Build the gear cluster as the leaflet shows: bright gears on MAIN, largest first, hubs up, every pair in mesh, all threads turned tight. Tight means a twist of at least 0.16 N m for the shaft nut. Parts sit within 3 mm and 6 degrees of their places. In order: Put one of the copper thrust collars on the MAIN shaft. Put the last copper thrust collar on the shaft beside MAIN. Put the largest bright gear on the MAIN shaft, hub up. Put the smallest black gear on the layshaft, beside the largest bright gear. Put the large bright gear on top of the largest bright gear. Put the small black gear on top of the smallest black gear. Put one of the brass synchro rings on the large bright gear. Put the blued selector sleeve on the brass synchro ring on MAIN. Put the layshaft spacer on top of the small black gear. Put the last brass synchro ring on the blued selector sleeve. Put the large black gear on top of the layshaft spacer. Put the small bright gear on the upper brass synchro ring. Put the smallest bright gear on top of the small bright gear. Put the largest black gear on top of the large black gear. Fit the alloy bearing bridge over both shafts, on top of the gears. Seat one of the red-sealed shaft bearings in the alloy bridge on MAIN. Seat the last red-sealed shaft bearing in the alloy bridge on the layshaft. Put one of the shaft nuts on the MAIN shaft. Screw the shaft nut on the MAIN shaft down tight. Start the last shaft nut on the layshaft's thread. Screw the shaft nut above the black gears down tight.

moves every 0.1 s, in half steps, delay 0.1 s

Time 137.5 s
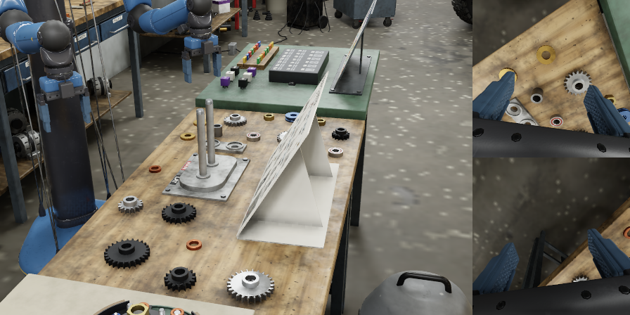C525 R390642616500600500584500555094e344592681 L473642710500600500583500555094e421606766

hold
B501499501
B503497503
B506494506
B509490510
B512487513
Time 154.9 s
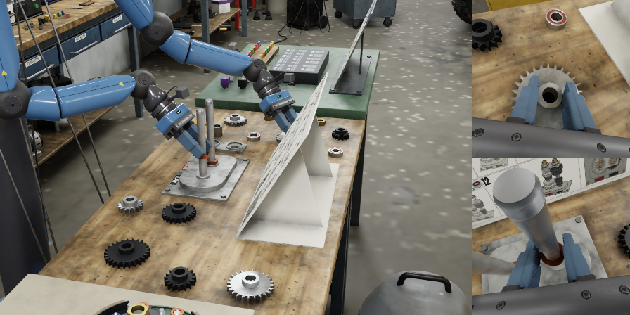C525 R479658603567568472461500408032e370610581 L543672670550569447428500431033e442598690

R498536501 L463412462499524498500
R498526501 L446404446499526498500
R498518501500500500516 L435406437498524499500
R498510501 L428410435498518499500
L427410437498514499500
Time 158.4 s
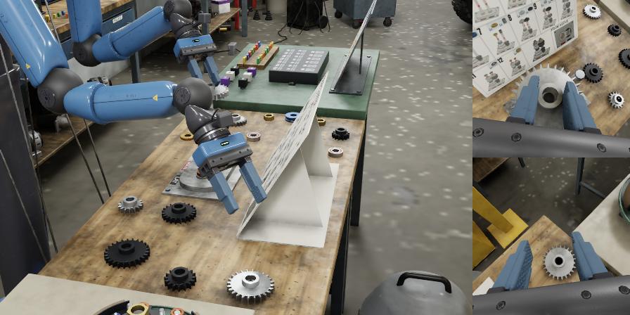C525 R505634493543569442420500440054e407599561 L483618621536568437413500451033e393610685

R498498501
hold
hold
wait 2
L498494501
hold
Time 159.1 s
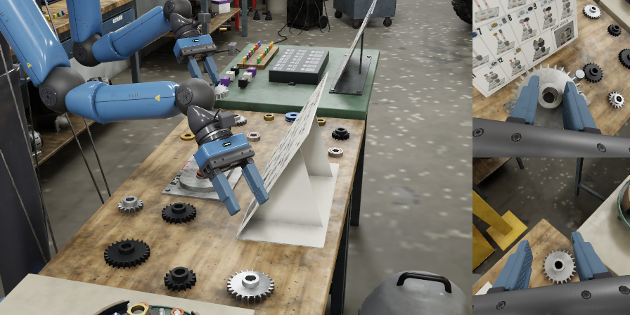C525 R506633492543568441420499441054e408599561 L483618621536568437413500451033e393610685

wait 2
L497500497
L498506492
L498510494
L498510499
L497512503
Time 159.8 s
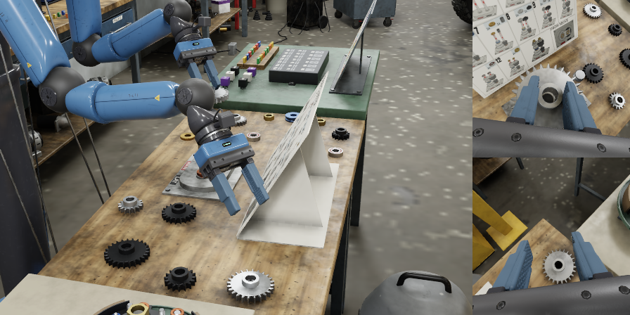C525 R506633492543568441420499441054e408599561 L483620619536568437413500451033e393610685

L497512503
L499516502
L496522501
L496524501
L497530503
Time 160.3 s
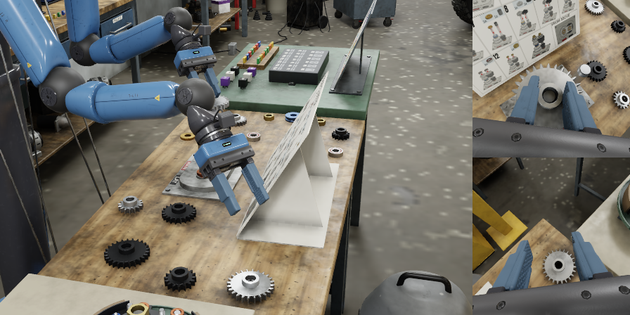C525 R506633492543568441420499441054e408599561 L483626620537568436413501451033e391610686

L497540503
L497546503
L496554501
L496560501
L497564503
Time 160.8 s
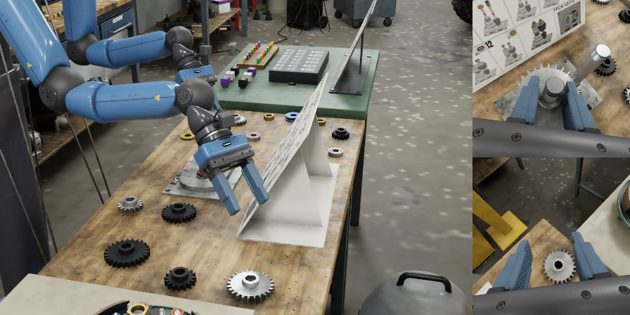C525 R506633492543568441420499441054e408599561 L483640620536568436413500451033e388610687

L497564503
L496562501
L496558501
L497546503
L496532501
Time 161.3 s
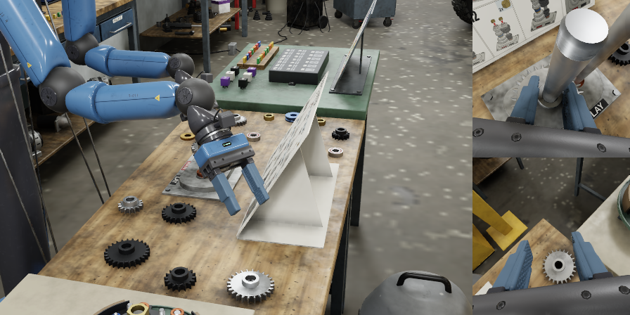C525 R506633492543568441420499441054e408599561 L483658620536568436413500451033e387610687

L496522501
L498518501500500500515
L498510501
hold
hold
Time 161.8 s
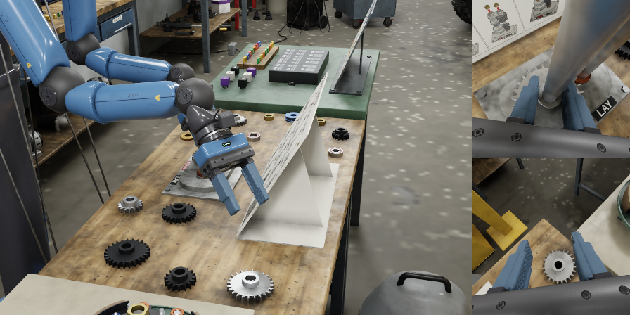C525 R506633492543568441420499441054e408599561 L483663620537568436413500450033e388610687

hold
hold
L497498503
L491486513
L486474525503504495500
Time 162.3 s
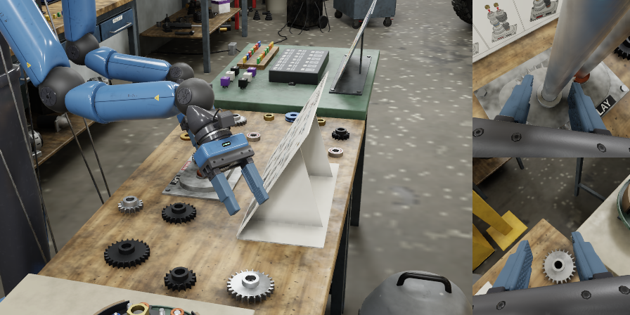C525 R506633492543568441420499441054e408599561 L482663620536568436413500451048e388610687

L488468532516520477500
L496466538532538456506
L510468545542550441500
L526470549549558435500
L542474549553560436500
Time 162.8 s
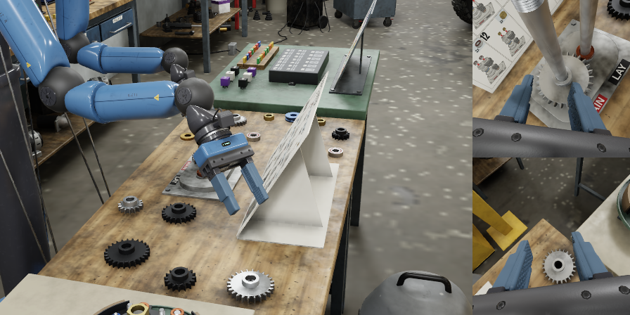C525 R505633492543568441420500441054e408599561 L482654631543569442410542484049e381609688

L555476549555560437500
L565478547558562439500
L568480544561562442500
L571480541564560445500
L575480540564560445500
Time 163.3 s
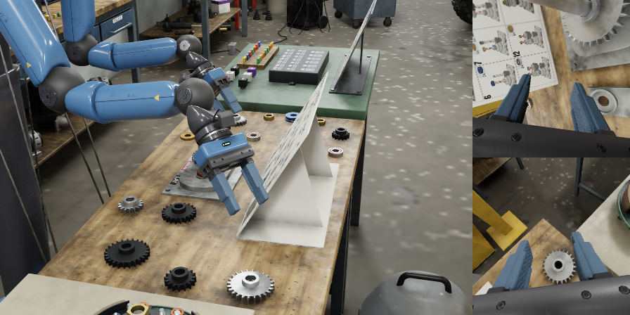C525 R505633492543568441420499441054e408599561 L498648643552571453459570559054e388610685

L576482537567562449500
L576482535570562452500
L575482533570562454500
L575484531571562456500
L573484532574560459500
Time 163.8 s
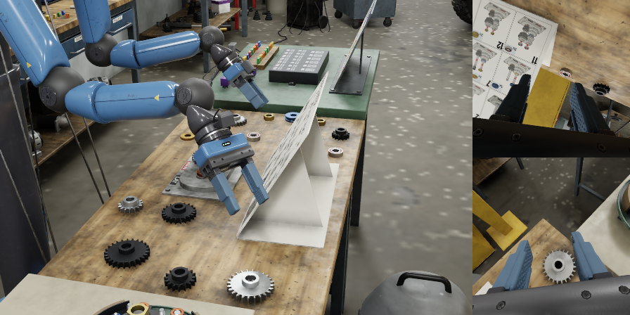C525 R506633492543568441420499441054e408599561 L520643653561571465531520593054e403610683

L572482530577560462500
L570482529578560466500
L570484529578560468500
L570486529579562472500
L568486527581560476500
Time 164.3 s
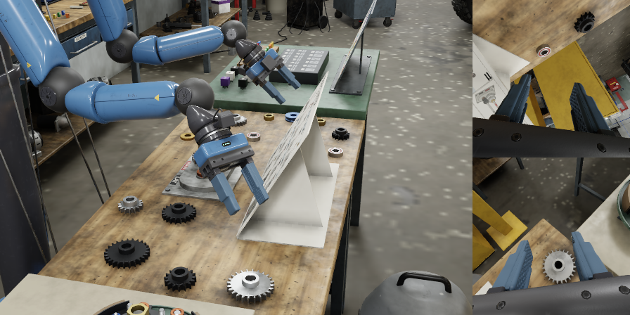C525 R505633492543568441420499441054e408599561 L540639661568570478570446547054e419607681

L566486528581560478500
L563486526582560482500
L563486526583560486500
L563486526584560488500
L561488527585558491500
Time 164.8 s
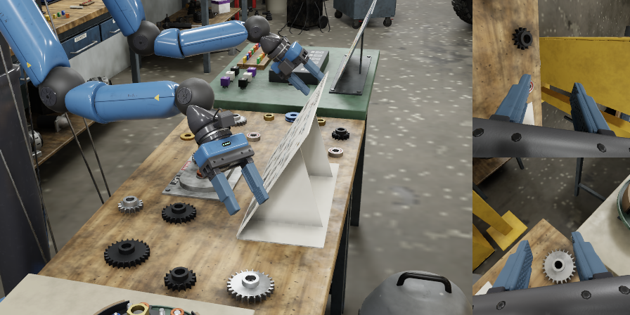C525 R505633492543568441420499441054e408599561 L558635669572569492559433455054e435602680

L559490527586558495500
L552492525579554499500
L546492523569548502500
L533494516554538502500
L524494510538526502500
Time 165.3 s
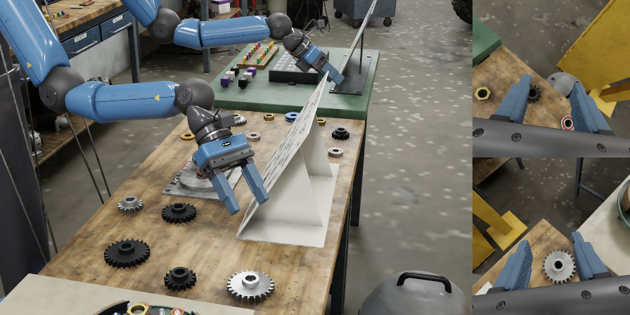C525 R506633492543568441420499441054e408599561 L573633675573568505519487403054e449593679

L510496506519512503500
L502496501
L498500501500500500500
hold
L500500500
R500506500e500508500 L500508500e500508500
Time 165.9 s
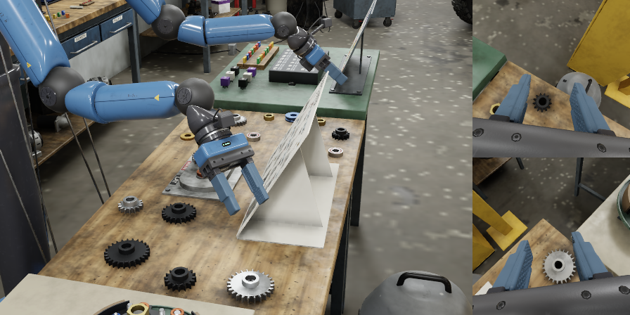C525 R505633492543568441420499441054e408599561 L575633676573568508511500401054e453590679

R500520500e500522500 L500522500e498522501
R500536500e500536500 L498536501e498536501
R500546500e498542501 L500546500e498542501
R500552500e498544501 L500550500e500542500
R500550500e498542501 L500548500e500542500
